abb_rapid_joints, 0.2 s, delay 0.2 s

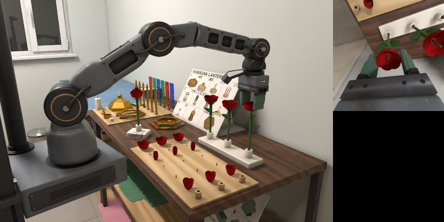R joints 21 51 52 0 77 -8, 623 -219 229, 1 0 -100, 23 97 0, 56. Torso joints 586. Base. Camera -167 -760 476, 58 76 -28, 79 -61 -2
MoveAbsJ [21.3,51.3,51.7,0.0,76.7,-7.7], vmax, fine, tool0;
g_MoveTo 56.4;
Set_torso [586.0];
Set_base [0.0,0.0,0.0];

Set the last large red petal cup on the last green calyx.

MoveAbsJ [21.3,52.1,53.2,0.0,74.4,-7.7], vmax, fine, tool0;
g_MoveTo 52.4;
